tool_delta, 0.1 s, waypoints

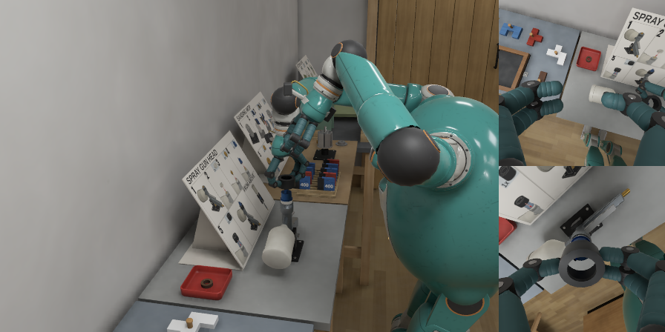R 75 526 1181, -1 100 1, 77 0 64, 39, tips 0 -30 129, 12 26 131, -12 26 131. L 61 351 975, -57 82 3, 3 -1 100, 42, tips 0 31 129, 12 -29 130, -12 -29 130. Base. Camera 739, -2 37 93, 100 5 0

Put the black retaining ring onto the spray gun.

R500499503500500500485t500508497i500490497m500490497 L500500500500500500499t500501500i500501500m500500500 B500500500
